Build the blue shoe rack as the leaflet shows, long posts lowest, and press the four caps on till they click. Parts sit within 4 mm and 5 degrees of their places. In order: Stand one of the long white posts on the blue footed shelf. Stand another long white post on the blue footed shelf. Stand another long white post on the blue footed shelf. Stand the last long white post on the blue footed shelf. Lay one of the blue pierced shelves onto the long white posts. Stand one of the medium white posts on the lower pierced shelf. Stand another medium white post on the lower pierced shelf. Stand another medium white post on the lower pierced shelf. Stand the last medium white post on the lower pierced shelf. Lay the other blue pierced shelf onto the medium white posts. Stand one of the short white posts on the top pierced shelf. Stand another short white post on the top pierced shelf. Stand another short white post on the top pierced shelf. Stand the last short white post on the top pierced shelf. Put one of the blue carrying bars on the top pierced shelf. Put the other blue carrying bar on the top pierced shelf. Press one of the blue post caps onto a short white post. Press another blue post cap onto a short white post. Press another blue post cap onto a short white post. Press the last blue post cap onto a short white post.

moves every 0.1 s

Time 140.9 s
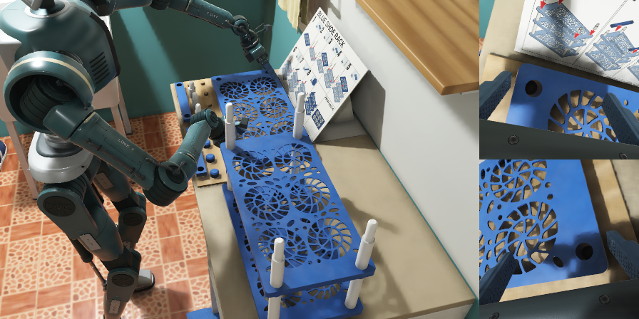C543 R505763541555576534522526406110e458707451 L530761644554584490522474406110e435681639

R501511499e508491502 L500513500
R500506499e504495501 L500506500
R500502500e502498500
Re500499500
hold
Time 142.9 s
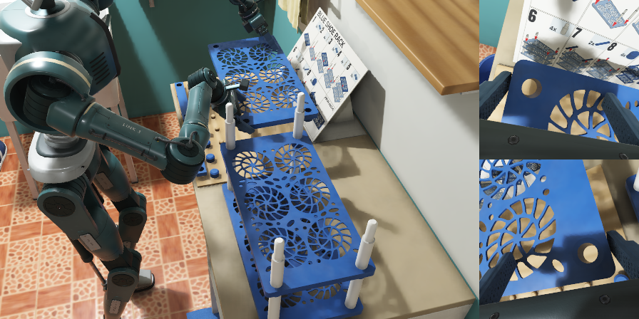C543 R505728543555577532520524405110e469688450 L529727643554584492522476405110e426661649

R487443507e510474503 L490446485
R486443506e510471503 L488446484
R485444503e508473501 L487446481
R485445499 L487446477
R486447492 L488449470
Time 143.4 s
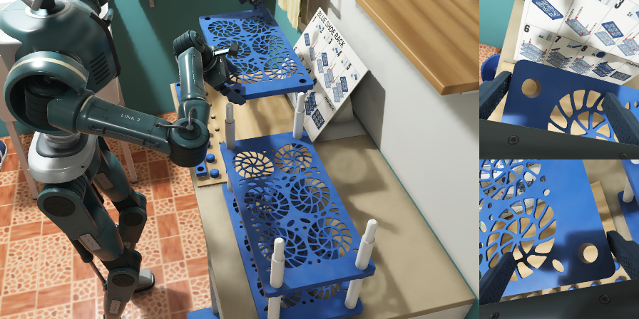C543 R499701540555577531519524405110e473674449 L523699640554584492522476405110e418653652

R488450485 L490451463
R491457476 L493458455
R494463468 L496464447
R498473461 L500473440e516484491
R502481457 L503480436e520482488
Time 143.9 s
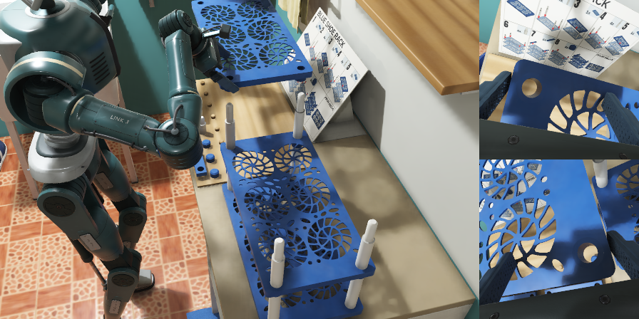C543 R495681522555577531519524405110e470665435 L520680622554584492522476405110e420646651

R506489455 L506489435
R509494455 L509494434
R511497455 L510497434
R511499455 L510498434
R511499454 L510498434
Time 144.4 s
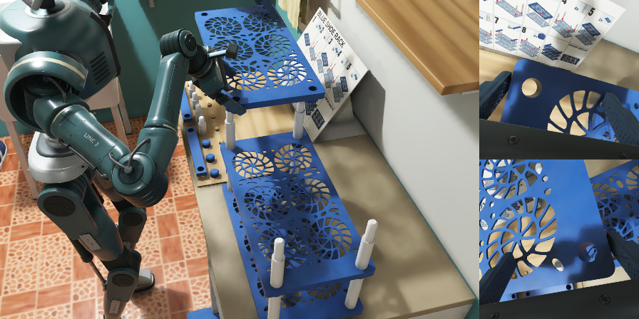C543 R500678494555577531520524405110e453666410 L525677594554584492523477405110e434640642

R511499454 L510498434
R511499454 L509499434e531488466
R511498454 L509499434
R511498455 L509498435
R511498455 L509498435
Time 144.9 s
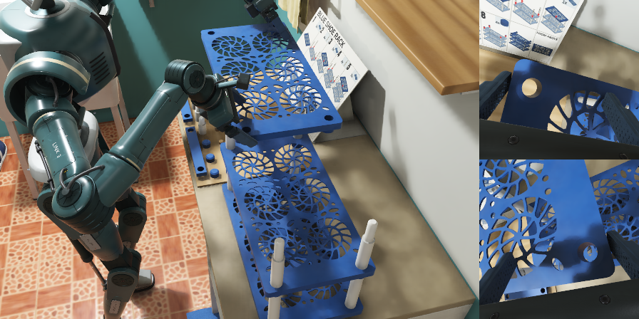C543 R506678466555577531520524405110e431664396 L531677566554584492522477405110e449636625

R512499454 L509498435
R511499454 L508498435
R511499454 L508498435
R511499455 L509498435
R512499454 L509498435
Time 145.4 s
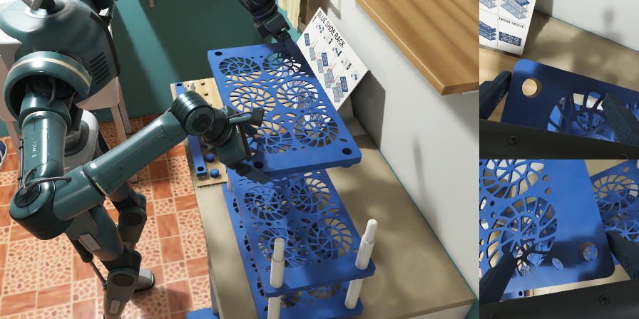C543 R512678438555578532520524405110e417660391 L537677538553584492522477405110e461635601

R512499454502498498500 L508498435
R512499456 L507498438
R511498460 L506499441
R510498467 L505499449
R508499475 L504499456
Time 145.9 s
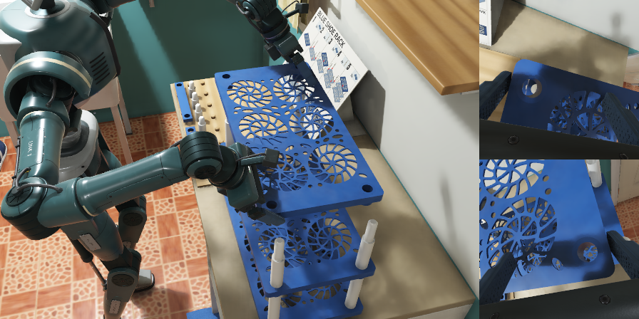C543 R517678413555577532520524405110e415659390 L542677512553584492522477405110e464637574

R506499484 L502499466
R504499492 L500499473
R503499500 L498499482
hold
hold
